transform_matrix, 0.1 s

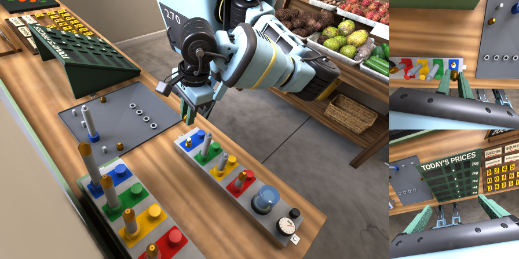R 438 -193 374, 0 0 -100, 0 -100 0, 110. L 429 395 166, 0 -1 -100, -21 -98 1, 19. Base. Camera 739 676 575, -53 -43 -73, -72 68 12
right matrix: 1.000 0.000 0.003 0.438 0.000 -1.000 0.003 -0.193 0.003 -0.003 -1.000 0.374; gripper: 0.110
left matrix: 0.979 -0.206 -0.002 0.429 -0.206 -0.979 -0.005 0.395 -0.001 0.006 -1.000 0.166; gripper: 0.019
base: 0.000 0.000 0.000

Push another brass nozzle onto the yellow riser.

left matrix: 0.979 -0.204 -0.001 0.421 -0.204 -0.979 -0.003 0.446 -0.001 0.003 -1.000 0.176; gripper: 0.010
